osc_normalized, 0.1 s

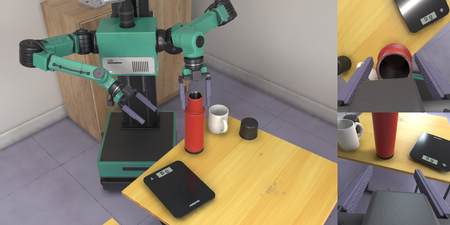R 389 98 128, 41 77 -48, 88 -47 0, 80. L 450 280 220, 25 5 -97, 21 -98 0, 80. Camera 1541 227 1008, -80 -3 -60, -2 100 -2

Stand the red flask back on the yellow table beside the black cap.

[0.000, 0.000, 0.000, 0.000, 0.000, 0.000, -1.00, 0.000, 0.000, 0.000, 0.004, -0.004, 0.000, -1.00]
